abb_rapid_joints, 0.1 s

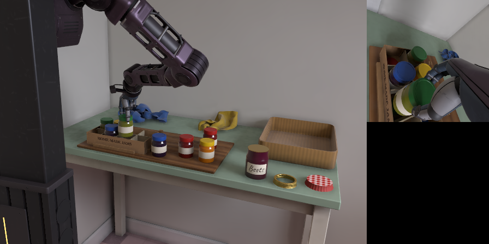R joints 28 46 -69 114 21 -49 34, 387 -76 936, 1 0 -100, 78 62 1, 45, tips 13 9 105, 20 67 105, 6 67 105, -9 36 47, -18 35 42. Torso joints 862. Base. Camera -751 -594 1315, 92 24 -30, 26 -97 3
MoveAbsJ [27.5,46.1,-69.4,114.2,20.8,-48.9,34.4], vmax, fine, tool0;
g_MoveTo 45.2;
Set_thumb [12.8,9.2,104.6];
Set_index [20.2,67.2,105.3];
Set_middle [5.6,66.9,105.4];
Set_ring [-8.8,35.5,46.8];
Set_little [-18.3,34.9,42.5];
Set_torso [862.4];
Set_base [0.0,0.0,0.0];

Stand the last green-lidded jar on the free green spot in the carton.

MoveAbsJ [25.6,44.2,-69.8,109.3,18.4,-45.2,33.9], vmax, fine, tool0;
g_MoveTo 30.2;
Set_thumb [14.0,33.9,99.7];
Set_index [19.0,55.8,103.7];
Set_middle [5.4,54.4,102.4];
Set_ring [-9.0,35.7,46.7];
Set_little [-18.0,34.9,42.4];
Set_base [-0.2,-0.1,0.0];
